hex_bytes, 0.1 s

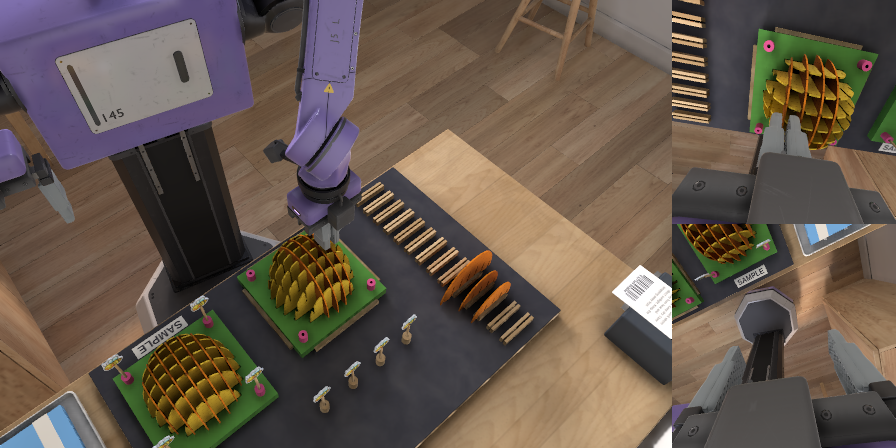R -383 545 377, 0 100 0, -90 0 -44, 94. L -21 707 464, 0 100 0, -77 0 -64, 7. Base. Camera 847, -1 82 57, 100 1 0

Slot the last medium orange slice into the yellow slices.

8008008008008008000008097FF7AB80180080FD33800800800
